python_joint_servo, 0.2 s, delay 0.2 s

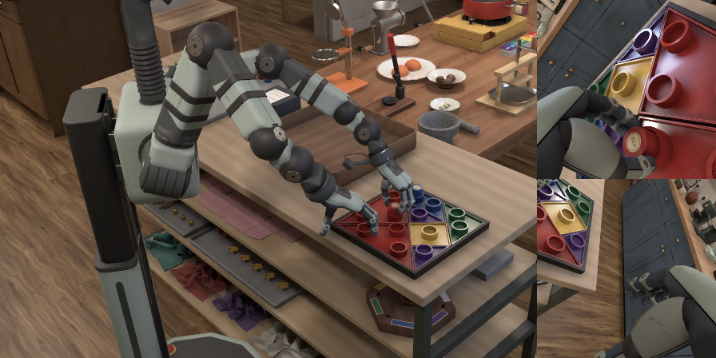R joints 158 -4 -49 126 -42 -5 -23, 433 -359 204, 0 0 -100, 100 0 0, 81, tips 13 -10 103, 18 89 104, 3 90 105, -11 90 102. L joints 112 -16 20 62 -6 -18 -26, 607 -89 50, -2 -1 -100, -67 75 1, 28, tips 12 -17 105, 20 -57 106, 6 -58 105, -8 -36 47. Torso joints 736. Base. Camera 225 -1462 1039, 4 85 -53, 99 -10 -9
right.servo_j([2.750, -0.071, -0.847, 2.199, -0.738, -0.090, -0.393])
right.gripper.move(0.081)
right.move_thumb(0.013, -0.010, 0.103)
right.move_index(0.018, 0.089, 0.104)
right.move_middle(0.003, 0.090, 0.105)
right.move_ring(-0.011, 0.090, 0.102)
left.servo_j([1.959, -0.273, 0.340, 1.076, -0.106, -0.315, -0.456])
left.gripper.move(0.028)
left.move_thumb(0.012, -0.017, 0.105)
left.move_index(0.020, -0.057, 0.106)
left.move_middle(0.006, -0.058, 0.105)
left.move_ring(-0.008, -0.036, 0.047)
torso.move(0.736)
base.move(0.000, 0.000, 0.000)

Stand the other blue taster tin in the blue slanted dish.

right.servo_j([2.751, -0.073, -0.847, 2.201, -0.738, -0.089, -0.393])
left.servo_j([2.084, -0.211, 0.347, 1.237, -0.100, -0.272, -0.424])
left.gripper.move(0.050)
left.move_thumb(0.013, -0.007, 0.104)
left.move_index(0.020, -0.070, 0.105)
left.move_middle(0.006, -0.070, 0.105)
left.move_ring(-0.008, -0.034, 0.053)
